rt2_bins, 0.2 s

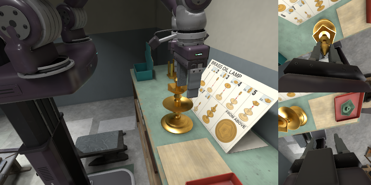R 425 -228 346, 1 0 -100, -1 -100 0, 62. L 495 3 315, 1 0 -100, -58 -81 0, 29. Base. Camera 249 -589 553, 9 87 -49, 99 -15 -8

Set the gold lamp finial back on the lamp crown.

0 128 128 128 128 128 128 86 128 127 124 128 128 128 255 128 128 128
